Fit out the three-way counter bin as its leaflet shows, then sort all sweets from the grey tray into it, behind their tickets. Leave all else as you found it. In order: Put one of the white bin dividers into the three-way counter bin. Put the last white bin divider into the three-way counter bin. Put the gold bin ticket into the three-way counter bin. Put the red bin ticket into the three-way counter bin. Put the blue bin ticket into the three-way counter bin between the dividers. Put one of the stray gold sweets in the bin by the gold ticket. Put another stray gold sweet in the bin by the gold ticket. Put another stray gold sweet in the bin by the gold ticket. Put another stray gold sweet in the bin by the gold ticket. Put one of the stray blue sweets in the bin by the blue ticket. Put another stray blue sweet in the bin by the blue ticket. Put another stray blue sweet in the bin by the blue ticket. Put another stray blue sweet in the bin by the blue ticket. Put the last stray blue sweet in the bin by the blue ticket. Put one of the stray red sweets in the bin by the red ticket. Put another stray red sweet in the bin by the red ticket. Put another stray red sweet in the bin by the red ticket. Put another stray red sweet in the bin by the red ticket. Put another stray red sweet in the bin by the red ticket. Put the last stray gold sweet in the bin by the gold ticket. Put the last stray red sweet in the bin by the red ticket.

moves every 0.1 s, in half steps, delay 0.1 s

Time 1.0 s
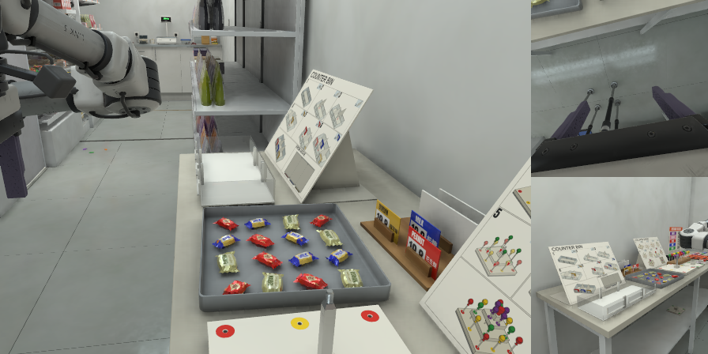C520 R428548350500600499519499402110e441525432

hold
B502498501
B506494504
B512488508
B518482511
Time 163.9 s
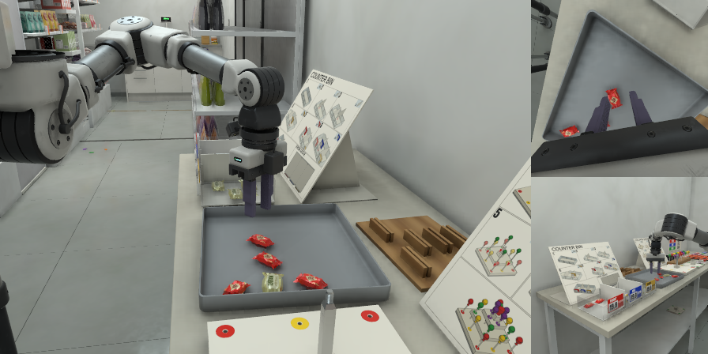C520 R497584427500600500562500578035e432509486

R501518483
R501506494
hold
hold
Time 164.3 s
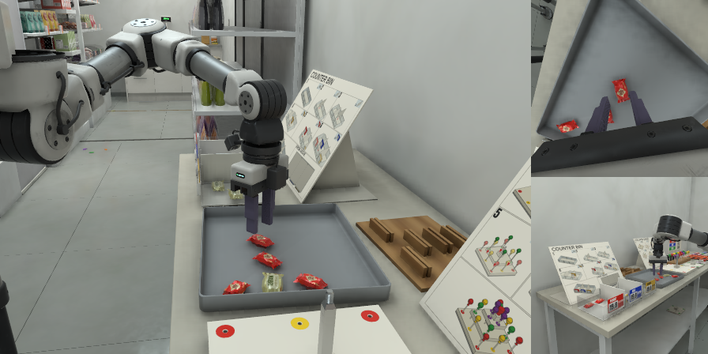C520 R497587423500600500560500580035e434510486

R503518503500500500503
R504536506502500501500
R503542503
R500536500
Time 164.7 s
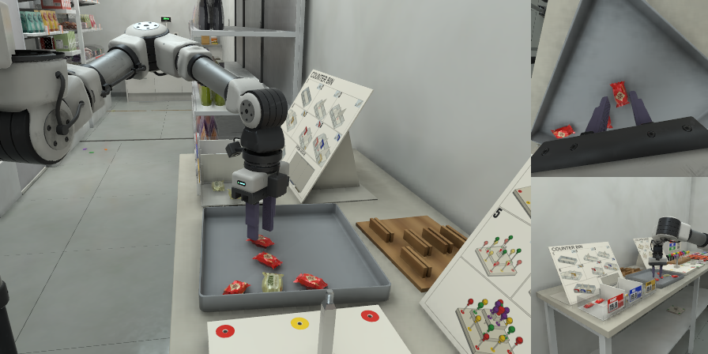C520 R498593424500600500560500580038e436513486

R500522500
R500508500
hold
hold
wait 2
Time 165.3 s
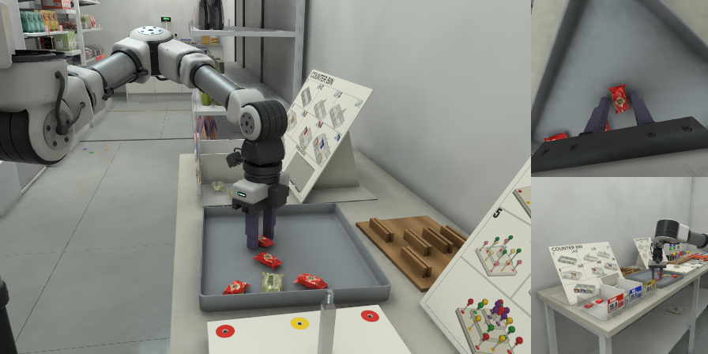C520 R498596424500600500560500580038e437514486

R500500500500500500486
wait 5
R500500500500500500497
R500500500500500500497
R500500500500500500497
R500500500500500500497
R500500500500500500497
R499488502500500500497
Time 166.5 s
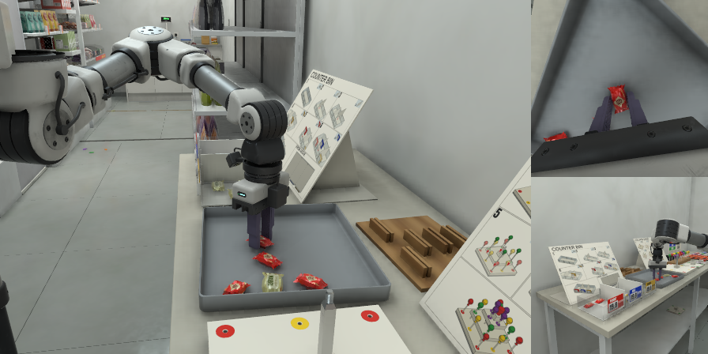C520 R498596424500600500560500580027e437514486

R498466504500500500497
R499440513500502500497e472478503
R494418528500504500497e457474503
R490418552499508502500
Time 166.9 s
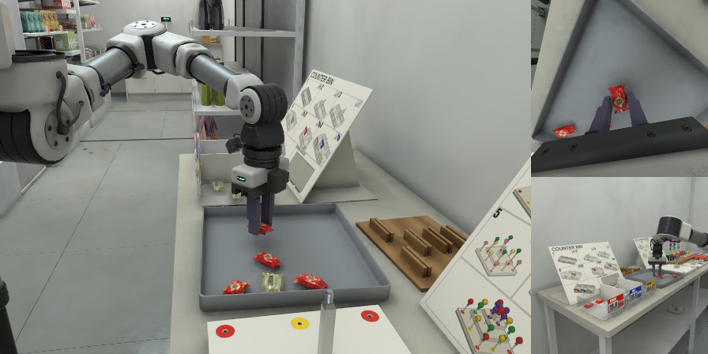C520 R497584427500600500562499579027e431510487

R483432578499512502500
R478454598499516502500
R478476608500518500500
R476490612500518500500
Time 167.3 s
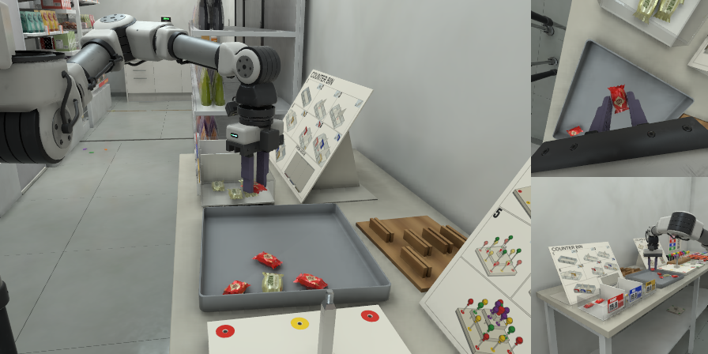C520 R493574445500600500570500572027e414509489

R475494614500518500500
R475496614500518500500
R475496614502518501500
R475496614502518501500
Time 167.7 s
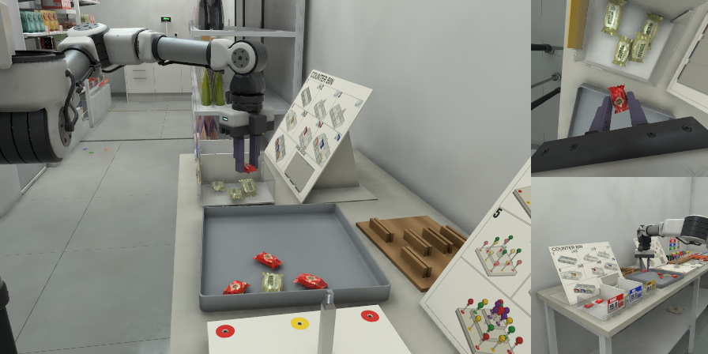C520 R488573469500600500578500562027e400514490

R476496612502518501500
R476498612500518500500
R475496614500518500500
R475496614500518500500
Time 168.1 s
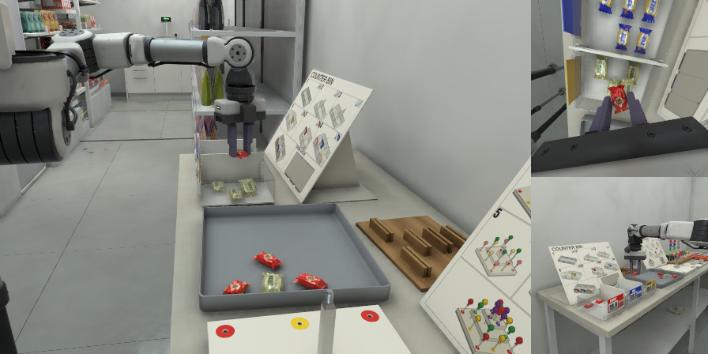C520 R483572493500600499586500551027e393517490

R475496614502520501500
R476496612502520501500
R476496612502518501500
R476496612502518501500
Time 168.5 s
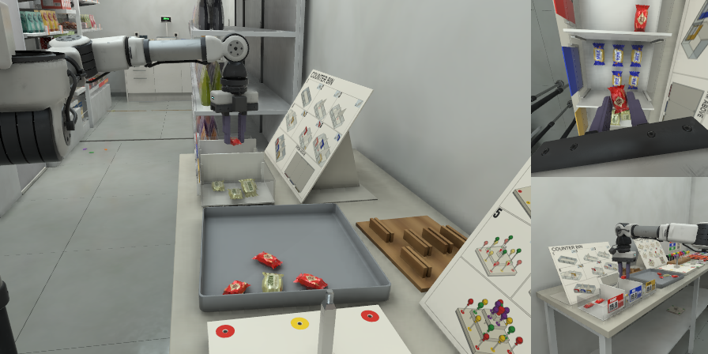C520 R478571517500600499592501539027e392520490

R478496613500518500500
R477498615501518498500
R478506613503518499500
R479524607502518501500
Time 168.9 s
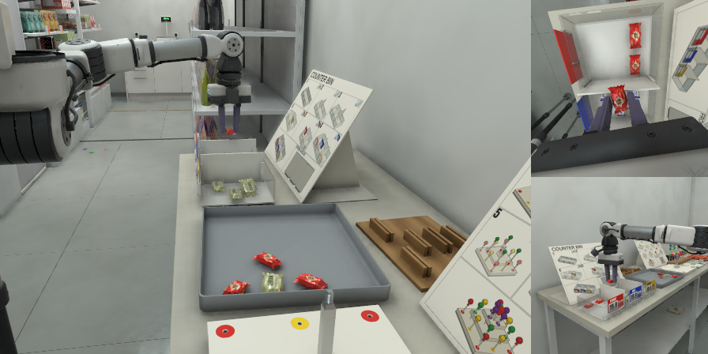C520 R473571540500600499596500527027e398522492

R481548597502516501500
R486572579502512501500
R490588557502510501500
R497586531503506499497
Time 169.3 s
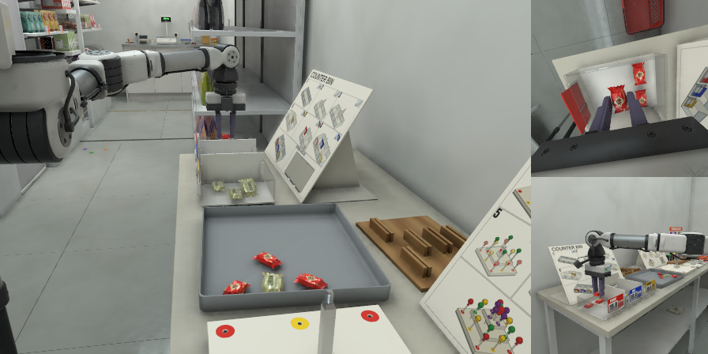C520 R469584557499600499598501518027e407530493

R501570513503502499497
R503544503503500499497
R502520501502500501497
R500506500500500500497
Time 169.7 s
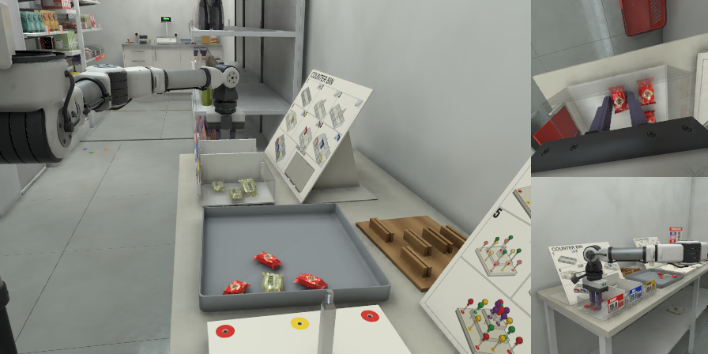C520 R469594559500600500599500517027e407535494

R500500500500500500497
R501500498500500500497
R503500499500500500497
R502500501500500500497
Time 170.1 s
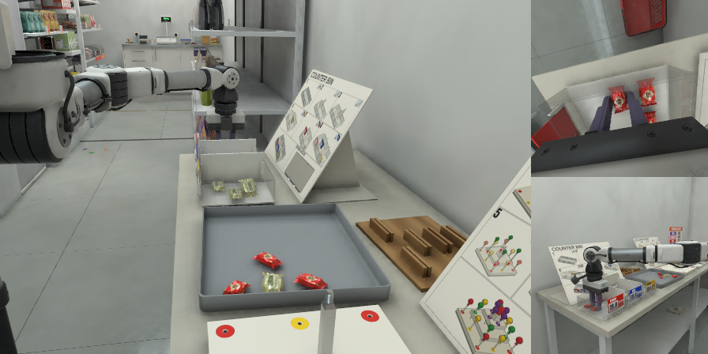C520 R469594559500600500599500517027e407535494

R500500500500500500497
R500500500500500500497
R500500500500500500497
R500500500500500500508
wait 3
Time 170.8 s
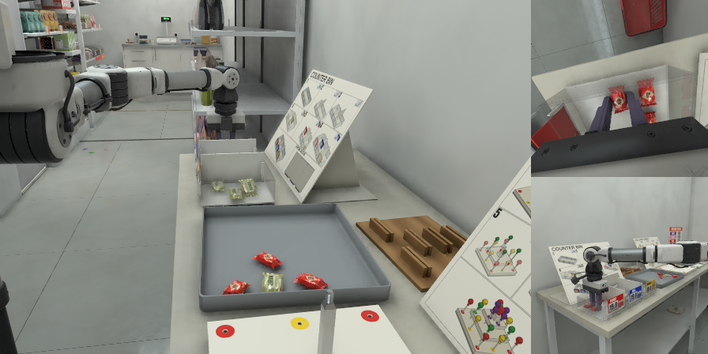C520 R469595559500600500599500517027e407535494

hold
hold
R501488498
R501466498
R503438488500498500500
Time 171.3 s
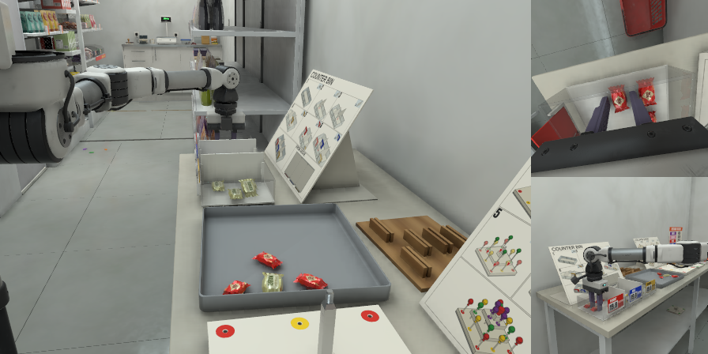C520 R470593559500600500599500517035e407533494

R505418474500496500500
R510416449500494500500
R517430424500490500500
R520454402500488500500
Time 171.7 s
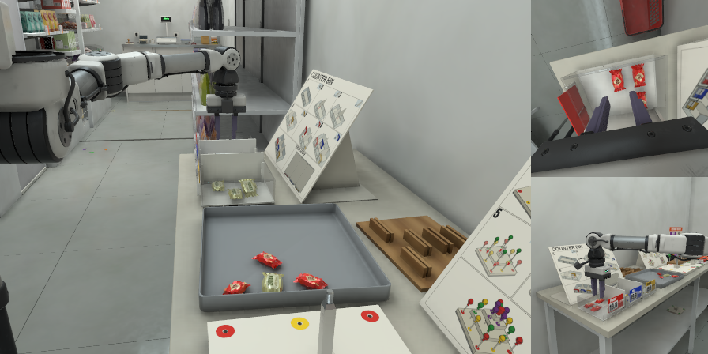C520 R471577551500600500598500520035e401524492

R523476390500486500500
R524492388498486499500
R525500386498486499500
R525502386498486499500
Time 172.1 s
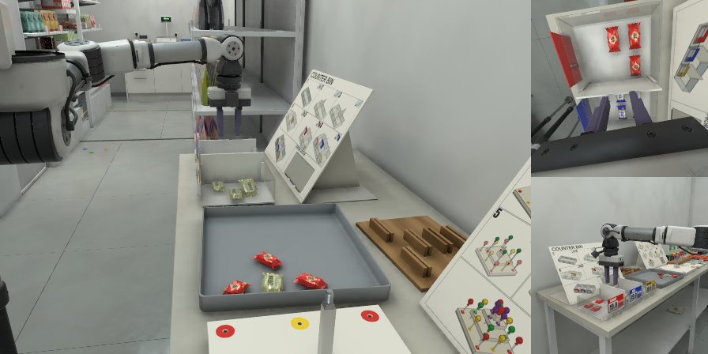C520 R476572529500600501596500529035e393521491

R526500384498484499500
R526500384498484499500
R526502384498486499500
R525502386498486499500
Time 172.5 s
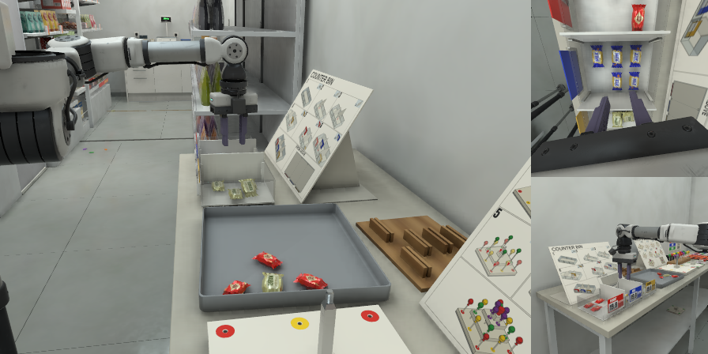C520 R480572505500600501592500540035e391519490

R525500386497486501500
R525500386499486502500
R526500384500486500500
R526500384498484499500e542492504
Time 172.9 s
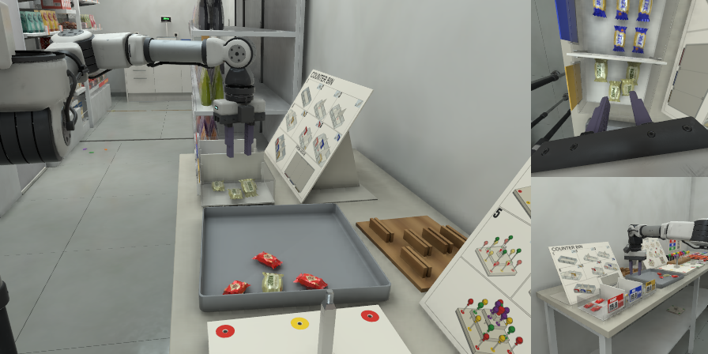C520 R485572481499600501587500549035e397515490

R525500386498484499500
R524500388498486499500
R524500388500486500500
R524500388500486500500
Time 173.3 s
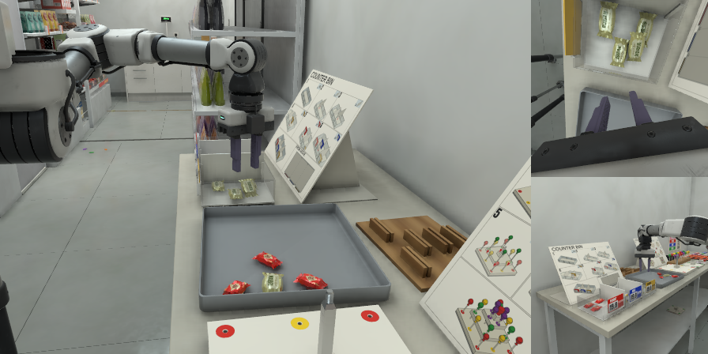C520 R490572458500600500582500558035e408512490

R525500386500486500500
R525500386498486499500
R524500388498486499500
R524502388498486499500e598510482
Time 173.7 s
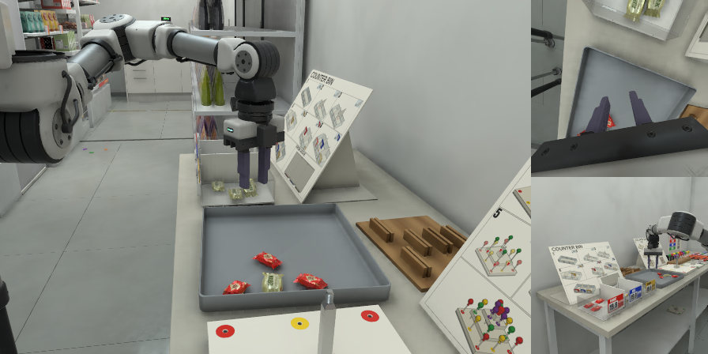C520 R495572434500600501575500566035e425507487

R523508390500486500500e604518479
R523526401500486500500e598512472
R519552419500488500500
R511564446
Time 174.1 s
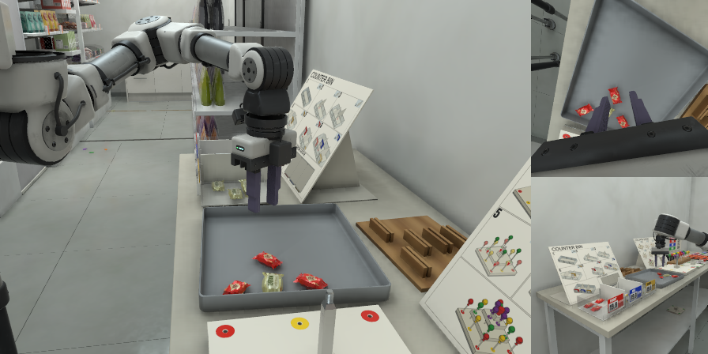C520 R500576412499600501568500573035e446509481

R504562471498498499500
R502542490
hold
R500504500
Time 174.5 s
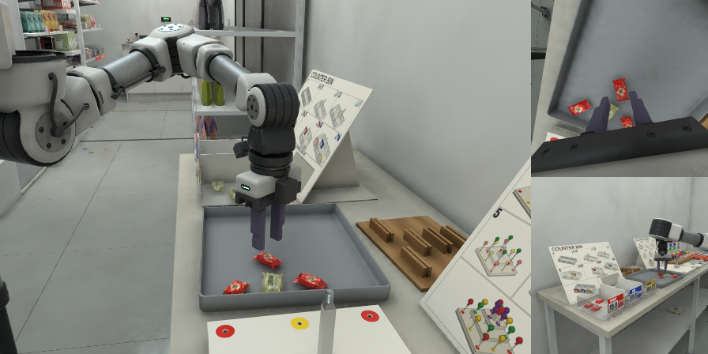C520 R501587406499600500567500575035e451513480

hold
hold
R502516501501498498503
R503534503
